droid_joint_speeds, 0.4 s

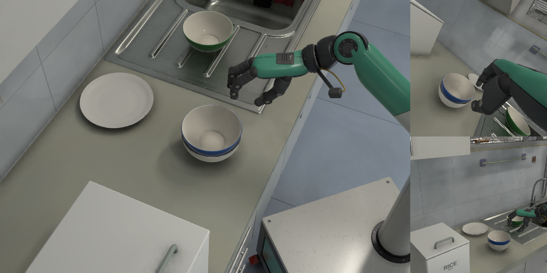R joints 66 -33 141 42 -60 -47, 350 -230 160, 38 -19 -90, 82 -37 43, 45, tips 21 25 153, 30 91 154, 6 91 154. Camera 769 575 1175, -22 -57 -79, -94 35 1

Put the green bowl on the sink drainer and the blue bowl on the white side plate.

[-0.12, -0.09, 0.02, 0.09, -0.02, -0.13, 0.62, 0.000, 0.000, 0.000, 0.000, 0.000, 0.000, 0.000, 0.000, 0.000]
